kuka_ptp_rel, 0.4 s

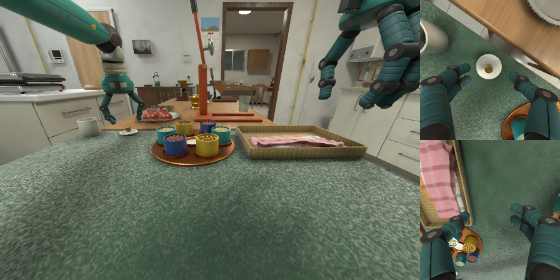R joints 108 81 -67 122 104 -92 -113, 424 -217 168, 0 0 -100, -100 -1 0, 71, tips 0 -45 145, 12 44 146, -12 44 147. L joints 114 52 -100 50 -75 71 -40, 699 305 66, 14 7 -99, 49 -87 1, 66, tips 0 42 145, 12 -41 147, -12 -41 146. Torso joints 399. Base. Head 0 22. Camera 191 0 183, 93 0 -38, 0 -100 0

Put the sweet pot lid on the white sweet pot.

R: GRIP(71.9)
L: PTP_REL {A1 -0.36, A2 -0.17, A3 0.07, A4 -0.61, A5 0.06, A6 -0.16, A7 -0.49}
L: GRIP(62.6)
L: SET_thumb({thumb_x 0.0, thumb_y -3.8, thumb_z 0.0})
L: SET_index({index_x 0.0, index_y 4.5, index_z 0.0})
L: SET_middle({middle_x 0.0, middle_y 4.2, middle_z 0.0})
